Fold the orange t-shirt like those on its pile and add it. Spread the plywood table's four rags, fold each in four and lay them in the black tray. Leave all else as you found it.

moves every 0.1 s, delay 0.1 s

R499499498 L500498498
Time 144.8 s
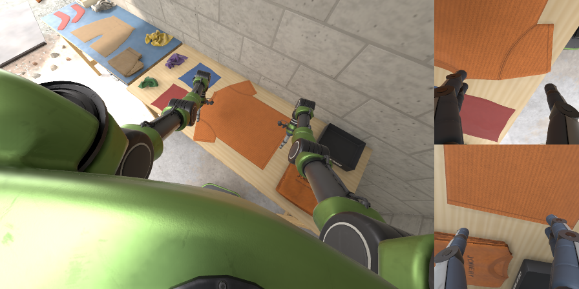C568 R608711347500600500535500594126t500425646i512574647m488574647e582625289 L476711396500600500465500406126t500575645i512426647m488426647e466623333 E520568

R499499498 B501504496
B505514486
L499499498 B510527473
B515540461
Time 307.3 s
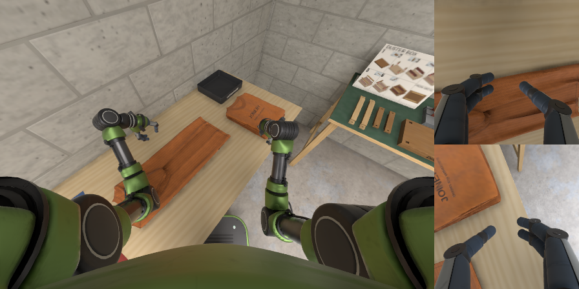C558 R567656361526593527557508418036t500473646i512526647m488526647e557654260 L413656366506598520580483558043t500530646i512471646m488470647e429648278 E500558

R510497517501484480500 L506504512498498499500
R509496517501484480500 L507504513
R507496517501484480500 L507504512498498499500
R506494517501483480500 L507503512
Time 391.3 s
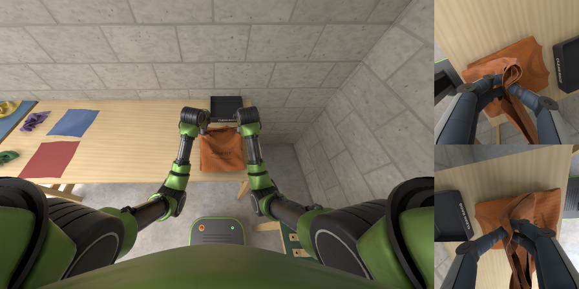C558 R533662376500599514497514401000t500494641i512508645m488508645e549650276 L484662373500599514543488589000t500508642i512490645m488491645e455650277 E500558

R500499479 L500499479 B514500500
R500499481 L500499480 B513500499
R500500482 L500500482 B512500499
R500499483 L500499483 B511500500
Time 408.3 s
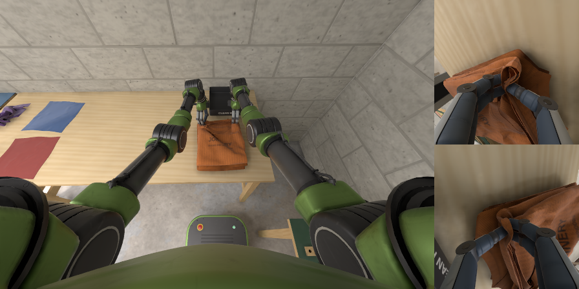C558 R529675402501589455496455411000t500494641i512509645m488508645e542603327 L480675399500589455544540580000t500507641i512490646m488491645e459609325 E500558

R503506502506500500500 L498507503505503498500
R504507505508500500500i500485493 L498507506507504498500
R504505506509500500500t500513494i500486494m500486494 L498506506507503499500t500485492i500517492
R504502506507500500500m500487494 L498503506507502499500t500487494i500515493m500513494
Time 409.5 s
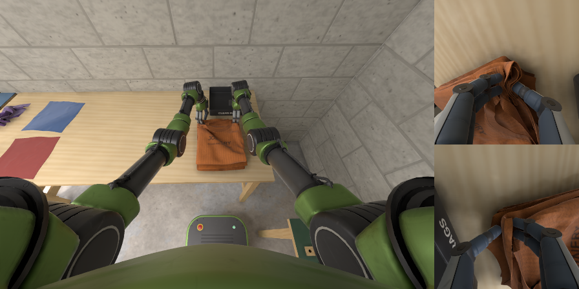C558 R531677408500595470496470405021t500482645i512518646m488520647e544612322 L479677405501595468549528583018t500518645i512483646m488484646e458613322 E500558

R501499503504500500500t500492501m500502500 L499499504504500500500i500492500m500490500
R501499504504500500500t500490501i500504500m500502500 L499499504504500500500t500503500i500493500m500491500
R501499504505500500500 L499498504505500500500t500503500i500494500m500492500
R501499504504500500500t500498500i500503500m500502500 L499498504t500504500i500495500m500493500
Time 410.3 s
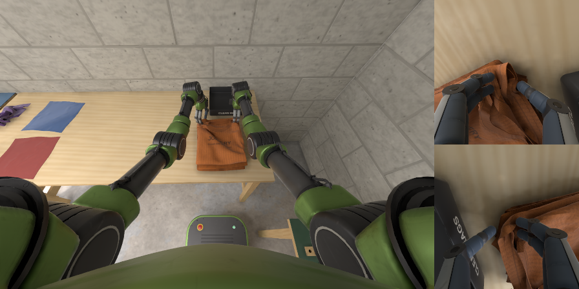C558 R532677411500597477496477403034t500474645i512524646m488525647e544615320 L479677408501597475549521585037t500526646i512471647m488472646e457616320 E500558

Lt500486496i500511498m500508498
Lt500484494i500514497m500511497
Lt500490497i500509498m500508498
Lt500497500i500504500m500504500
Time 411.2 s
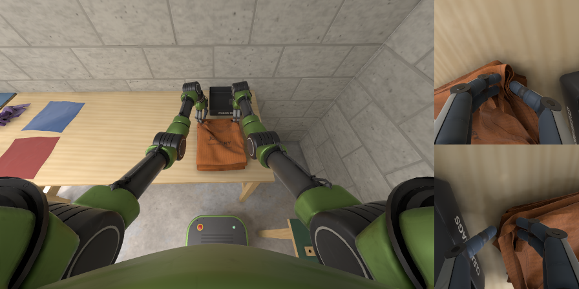C558 R532677411500597477496477403033t500474645i512524646m488525647e544615320 L479677408501597476549521585016t500514644i512482646m488481646e457616320 E500558

L500499499m500499501
hold
Lt500501501i500499501
R500499499
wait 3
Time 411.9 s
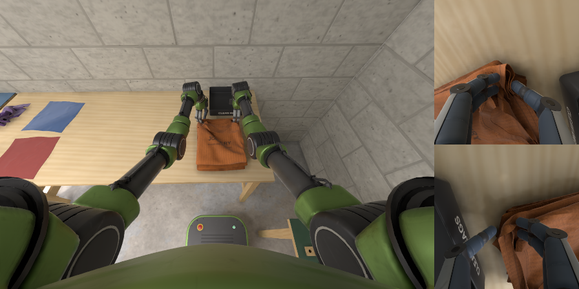C558 R532677411500597477496477403033t500474645i512524646m488525647e544615320 L479677408501597476549521585019t500516645i512481647m488480646e457616320 E500558

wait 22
R500499501502500500500 L500499502503500500500
R501500504504500500500 L499499506505500500500
R501500508508500500500 L499499511509500500500
R501500512510500500500 L498499515511500500500
R501499515512501500500 L497498517513500500500
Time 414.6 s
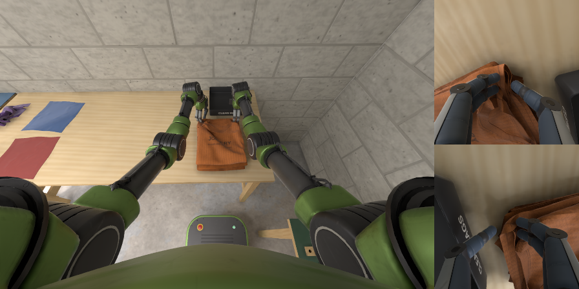C558 R532677412500598481496481402033t500474645i512524646m488525647e544615320 L479677410501598480549517586019t500516645i512481647m488480647e457617320 E500558

R501497516513502500500 L497495518514500500500
R500494512514503500500 L496491513514500500500t500510500i500495500m500496500
R501489508513504500500 L496486508514500499500
R502483502511504500500 L497481501512500498500t500508500
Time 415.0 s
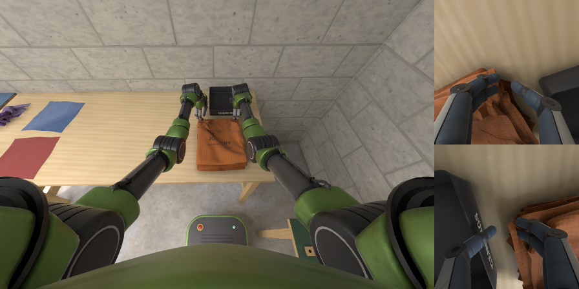C558 R532677418500600496494496400034t500474645i512524646m488525647e544620316 L478675416501600496549503587025t500520646i512479647m488478647e456621316 E500558

R503477497509504501500 L497477494510500497500
R505474493508504501500 L498477489508500497500
R506473490507504501500 L499480486507500497500
R507476485506504500500 L500486482507501496500
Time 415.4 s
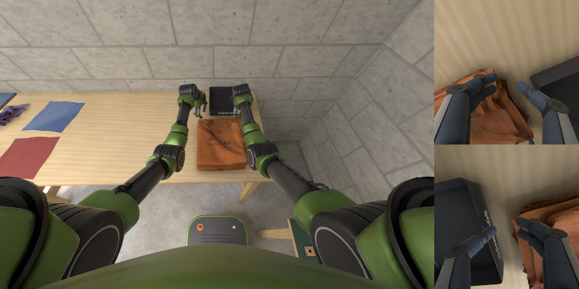C558 R533671418500600505490505401033t500474645i512524646m488525647e545625313 L477670416503600506548493587033t500526646i512476647m488476647e455626312 E500558

R506479480505503500500 L500491478506502496500
R506483476505502500500 L500495474506502497500
R506486474504502500500 L500496473506502497500
R506489473503501500500 L500497472505501498500
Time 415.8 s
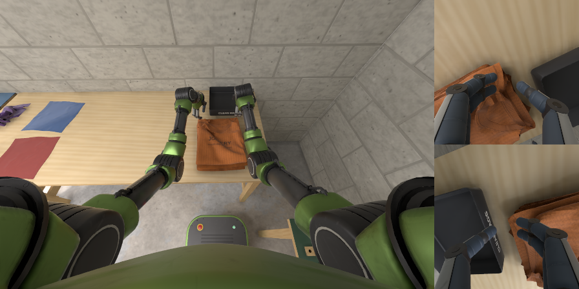C558 R535664413500599512486512402033t500474645i512524646m488525647e546633304 L477666409508599514549484586033t500526646i512476647m488476647e453636302 E500558

R506490472503501500500 L500498472504501498500
R505491471503501500500 L500499472504501498500
R505492472 L501499473504501498500
R504493475502501500500 L500499476503501498500
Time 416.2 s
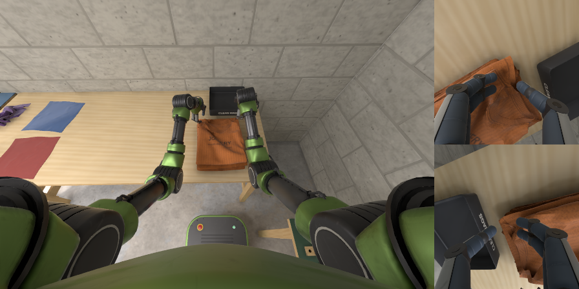C558 R537661405500599516485516402033t500474645i512524646m488525647e547639297 L477666401510598519550479584033t500526646i512476647m488476647e452642293 E500558

R504494480 L500499480
L500499487501501499500
R502498493
hold
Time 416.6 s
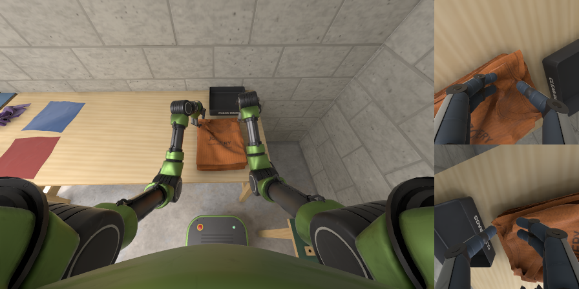C558 R538659399500599517485517403033t500474645i512524646m488525647e548641294 L477665396512597521550476583033t500526646i512476647m488476647e451645288 E500558

hold
R500499499
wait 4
R500499500
hold
hold
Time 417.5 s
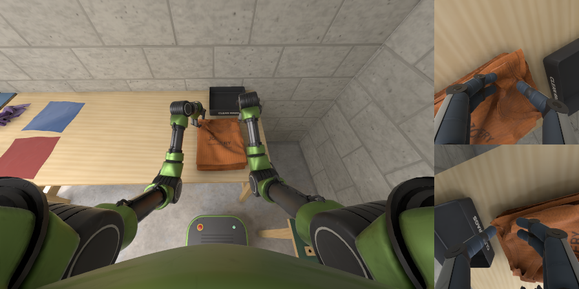C558 R538659399500599517485517403033t500474645i512524646m488525647e548641293 L477665395512597521551476583033t500526646i512476647m488476647e451645288 E500558

hold
R497503500501500500500 L501501497
R494508502502500499500 L502503495
R489515504503500499500 L504507491
R486520505504500498500 L505509489
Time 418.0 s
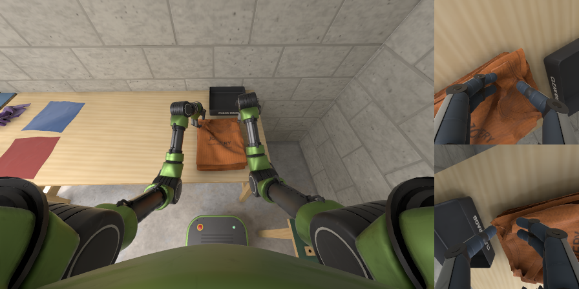C558 R537661399500598518485518403033t500474645i512524646m488525647e548641293 L477666395512597521551476583033t500526646i512476647m488476647e451645288 E500558

R486524505505500497500 L505512488
R488526505505501497500 L505513490
R491528504 L504515493
R493529503 L503516496
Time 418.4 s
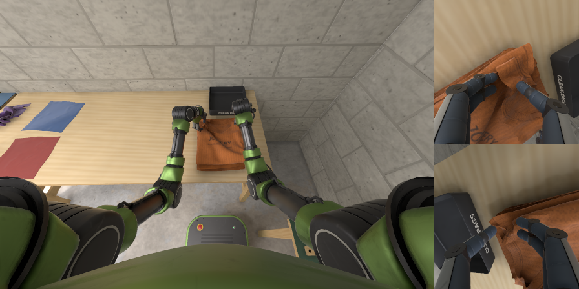C558 R533668402503597522485523404033t500474645i512524646m488525647e546642291 L479670392512597521551476583033t500526646i512476647m488476647e451647284 E500558

R496526502 L502515497
R498521501 L502513498
R499513500 L501509498
hold
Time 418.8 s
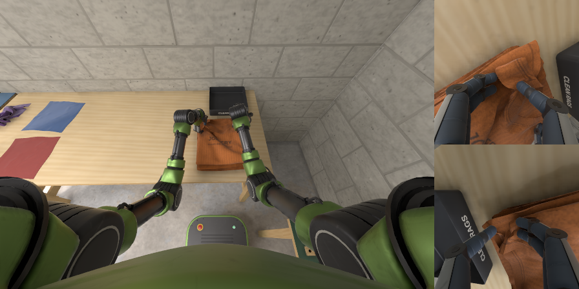C558 R532676403504597523484524404033t500474645i512523646m488524646e546643290 L480675391512597521551476583033t500526646i512476647m488476646e451648282 E500558

Ri500502501
Li500499500
R500505500i500503502 Lm500498501
R500505500501500500500i500504502m500502501
Li500498501
Ri500504502 Lm500498501
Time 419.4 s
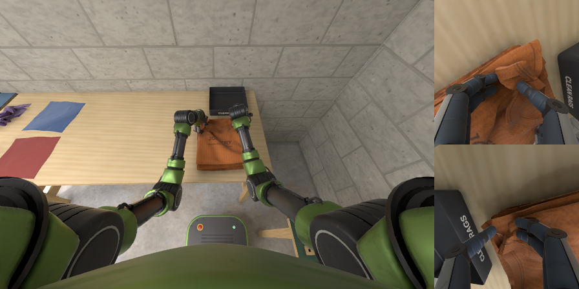C558 R531676403504597523485524404032t500474645i512523646m488523646e545643291 L480675392512597521551476583032t500526646i512476646m488476646e451648283 E500558

Ri500505502m500503501
Lm500497501
R500505500500500500500
Ri500505503m500503502 L500501502i500498501
R501505501i500506503 L500501505
R502506503 L500502509
R503506505 L500502513
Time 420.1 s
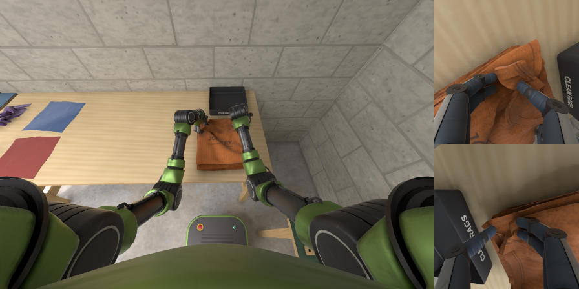C558 R532676403504597524485524404033t500474645i512524647m488524647e545643291 L480675392512597521551476583033t500526646i512475647m488475647e451648284 E500558

R504506506 L500502515
R505507507 L499502517
R506507507 L499502517i500501500
R506507507i500501501m500499500 L499502517m500501500
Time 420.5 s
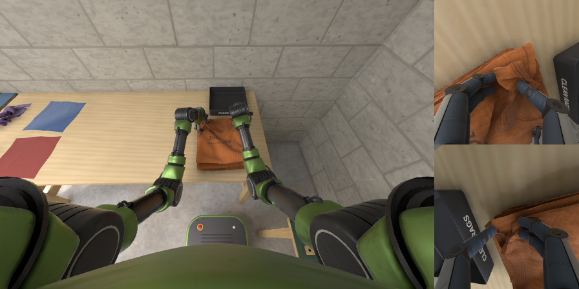C558 R532675405504597523485524404036t500474645i512527647m488527647e546642293 L480675396512597521551476583035t500526646i512473647m488474647e452646288 E500558

R506507507 L500502517i500502499
R506507507i500499500m500498500 L500502517i500503499
R505506507i500498500 L500501517i500503499m500501500
R506506507i500497500 L499501517i500503500m500502500
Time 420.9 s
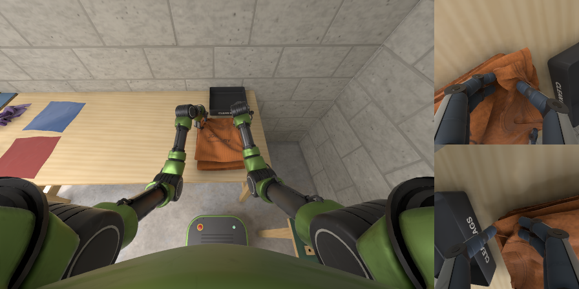C558 R534676407504597523485523404036t500474645i512528648m488526647e546641295 L480675401512597520551476583035t500526646i512474647m488474647e452644292 E500558

R506506507i500497500m500498500 L499501517i500503500
R506506507i500497499 L499501517i500503500
R506506506i500496499m500498500 L499501514
R505505505m500498501 L499501512
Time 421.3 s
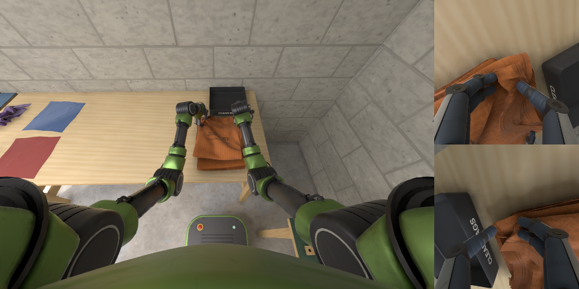C558 R535676409503597523485523404035t500474645i512527647m488525646e546640296 L480675406512597520551476583033t500526646i512475647m488475647e453641296 E500558

Ri500497500 Lm500501500
L500501505
Lm500502500
hold
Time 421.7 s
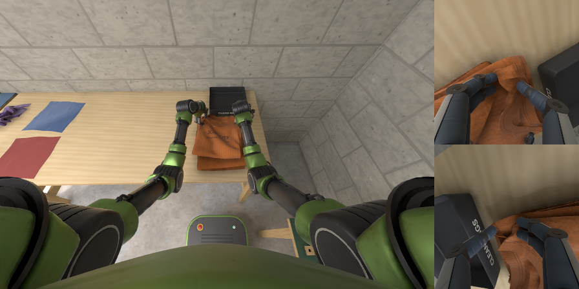C558 R535676410503597523485523404033t500474645i512525647m488524646e547640297 L480675408512597521551476583033t500526646i512476646m488475647e453640298 E500558

Ri500498500
hold
Rm500500501 Lm500501500
Li500501500
Rm500501501
hold
Rm500501502
hold
Rm500501502
hold
Rm500502501 Li500501500
Li500500501m500500499
Li500500501
Li500500501
R502505500m500502501 Li500500499m500500501
Lm500500501
hold
Ri500499499
hold
Rm500503502 Li500500501
Ri500499500
hold
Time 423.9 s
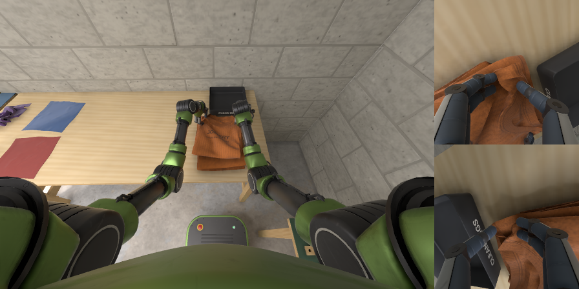C558 R535676410503597523485524404033t500474645i512525646m488524646e547640296 L480675408512597521551476583033t500526646i512475647m488475646e453639298 E500558

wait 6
Ri500499501m500503502
hold
hold
hold
hold
hold
Ri500499499
R502503500 L499500500
R502496499m500504501 L500494499m500501501
R501487497499500500500 L500487497499500501500
R499477489496500500500 L500478489497500502500
R496470478495500500500i500499500 L500474479495501503500
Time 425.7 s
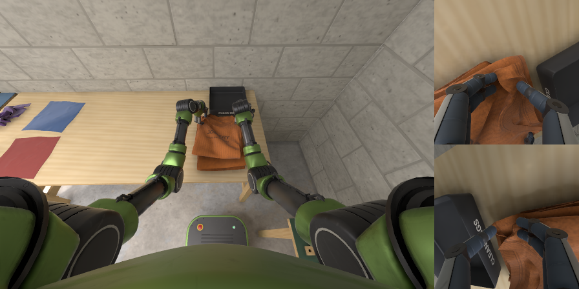C558 R536674409503597523485523404034t500474645i512524646m488526647e546640296 L480673407511597520551477583033t500526646i512475647m488476647e453639297 E500558

R492473465494501501500i500500501m500499500 L499477466495502504500
R491481454494501501500m500497499 L498484458495503504500m500499499
R490489449494501501500i500501500 L498490454495503503500
R491494447494501501500 L497494454495503503500
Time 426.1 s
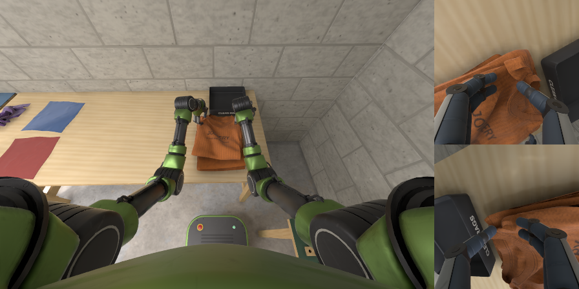C558 R533667399503599517484517403034t500474645i512524647m488526647e546643291 L479667397508599515553483583033t500526646i512475647m488476647e453643292 E500558

R491496447494501501500 L498496453495503503500
R491498446494501501500 L498498453495503503500
R491499445494500501500 L498499453495503503500
R492501445494500501500 L498501452495504503500
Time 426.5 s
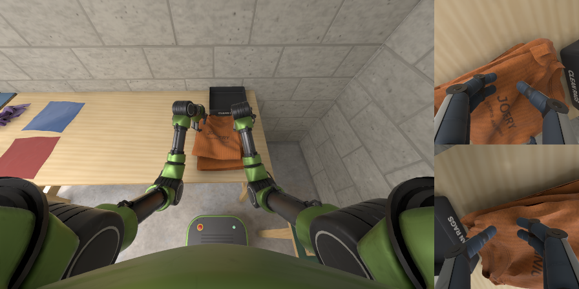C558 R531666384502599512483512402034t500474645i512525647m488525647e546646283 L478666385506599511556488582033t500526646i512475647m488475646e452646286 E500558

R493504446495501501500 L498504452495504503500
R493507447494501501500 L499508453495504503500
R493512448494501501500 L499512454494505503500
R494516452493501501500 L499516458494505503500
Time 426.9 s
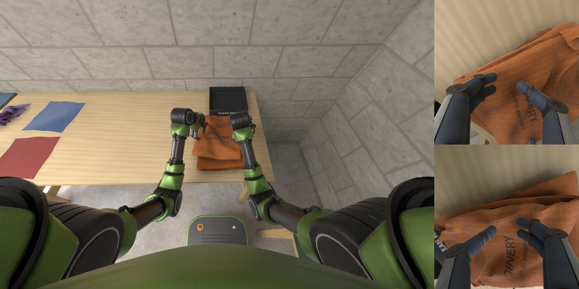C558 R528667368501600506482506402034t500474645i512525647m488525647e547651273 L478667370503600506559494580033t500526646i512475647m488475646e452650277 E500558

R495520463 L499520468
R497521476 L499521480
R498516487 L499516490
hold
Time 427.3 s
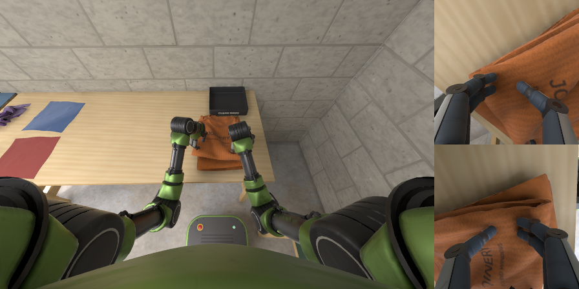C558 R526672355500600501481501402034t500474645i512525647m488525647e549653264 L477672360500600501563499578033t500526646i512475647m488475646e450653268 E500558

hold
hold
hold
hold
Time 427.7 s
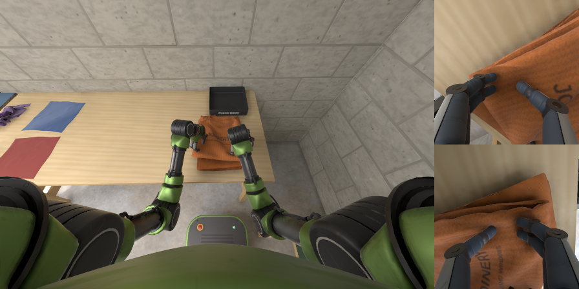C558 R526675354500600500481500402033t500474645i512525646m488524646e550654262 L477675358500600500563499578033t500526646i512475647m488475646e450653267 E500558

hold
hold
R500501499t500501500
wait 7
Rm500501500
hold
hold
Rm500501501
hold
hold
hold
hold
Rm500501500 Lt500499499
hold
hold
Ri500500501
Lt500501501
Rt500500501
hold
